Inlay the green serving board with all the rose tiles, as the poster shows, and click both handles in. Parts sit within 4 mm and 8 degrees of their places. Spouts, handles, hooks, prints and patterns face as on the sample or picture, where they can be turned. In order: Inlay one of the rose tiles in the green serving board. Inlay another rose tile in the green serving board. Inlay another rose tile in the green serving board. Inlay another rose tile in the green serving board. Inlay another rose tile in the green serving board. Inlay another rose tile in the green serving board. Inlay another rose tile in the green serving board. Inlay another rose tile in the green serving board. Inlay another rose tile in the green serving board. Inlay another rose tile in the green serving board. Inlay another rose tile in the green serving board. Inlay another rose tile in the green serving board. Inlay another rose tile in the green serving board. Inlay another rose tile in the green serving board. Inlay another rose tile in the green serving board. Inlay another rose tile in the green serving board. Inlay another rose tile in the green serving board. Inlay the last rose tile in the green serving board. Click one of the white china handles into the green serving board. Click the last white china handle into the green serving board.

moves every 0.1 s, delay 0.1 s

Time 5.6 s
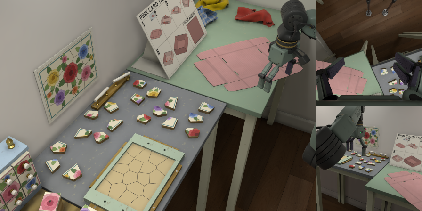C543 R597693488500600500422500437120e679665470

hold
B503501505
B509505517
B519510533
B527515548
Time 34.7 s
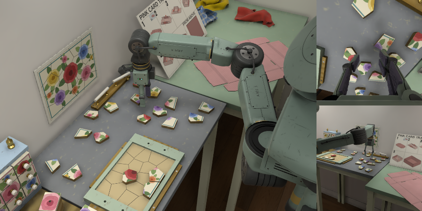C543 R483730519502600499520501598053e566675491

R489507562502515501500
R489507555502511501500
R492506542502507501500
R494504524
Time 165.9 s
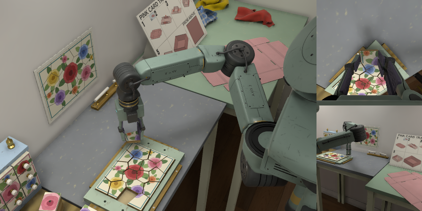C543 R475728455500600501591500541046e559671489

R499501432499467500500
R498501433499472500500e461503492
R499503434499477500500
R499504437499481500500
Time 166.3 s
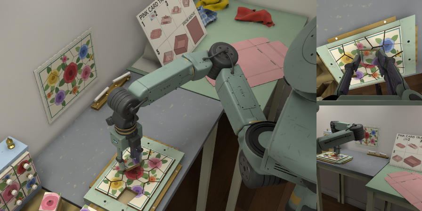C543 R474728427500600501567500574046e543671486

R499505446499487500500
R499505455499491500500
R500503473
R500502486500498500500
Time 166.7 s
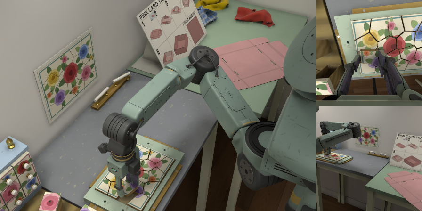C543 R474730409500600500555500583046e530669480

R500500495
hold
hold
hold
hold
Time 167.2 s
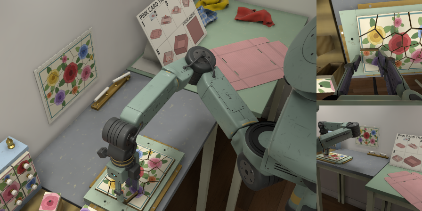C543 R474730408500600500555500584046e529669479

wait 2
R500502500
R500503500
R500505500
R500505500
R500506500
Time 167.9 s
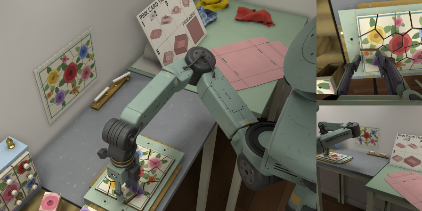C543 R474732408500600500555500584046e529670479

R500505501
R500504501
R500503500
hold
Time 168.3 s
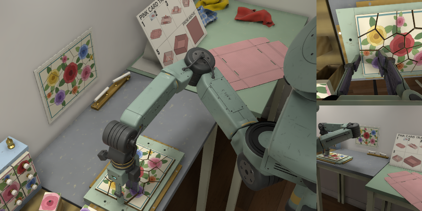C543 R474734408500600500555500584046e529671479

hold
hold
R500500500500500500510
R500500500500500500507
hold
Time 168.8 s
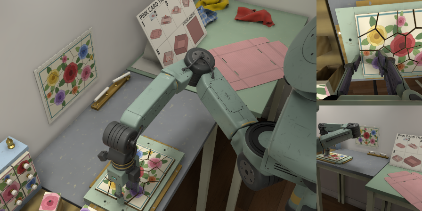C543 R474734408500600500555500584047e529671479

hold
hold
R500495500
R500490500
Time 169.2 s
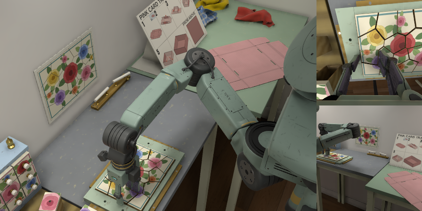C543 R474733408500600500555500584053e529670479

R500483504
R499480510500499500500
R498481525500498500500
R496487542500496499500e524507514
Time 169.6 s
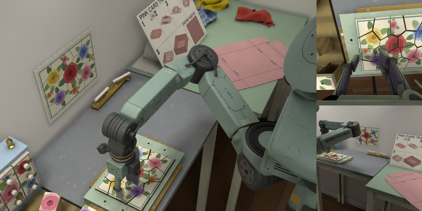C543 R473726412500600501554500584053e533668480

R495493556501494499500e529513517
R494498563501491499500
R494500566502486499500
R494500569503482499500
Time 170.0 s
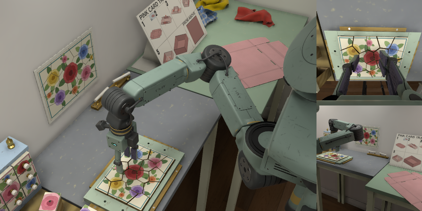C543 R472724437501600501542498591053e545674487

R494500569504479499500
R494500568505476499500
R493501568505473500500e519495503
R493501569505470500500e518493502
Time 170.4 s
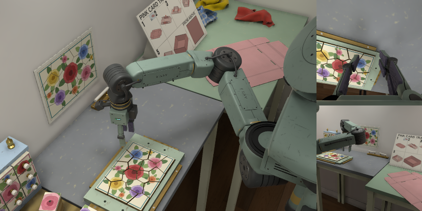C543 R469724465501600507510493599053e554676490

R493500568506470501500e515498502
R493500569506470501500
R492500568506471502500
R493499568505472502500
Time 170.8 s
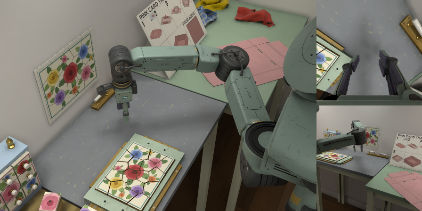C543 R467724494496599513469487594053e559677491

R493500567504475502500
R492501568504479502500
R492503567504483502500
R492505567503486502500
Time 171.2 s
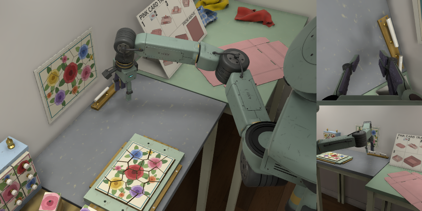C543 R465724521490598514442482580053e558681491

R493506564502490502500
R493506557502493502500
R494504540
R496503523502498501500
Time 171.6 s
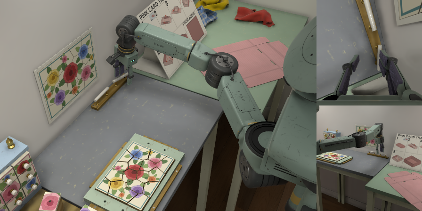C543 R464727544486598514434481573053e548683490

R497501510
hold
hold
hold
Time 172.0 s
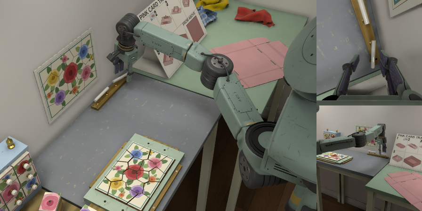C543 R463727547486598515434479572053e547683490

hold
R499501501500500500471
R498502503
R496505505
R495507506
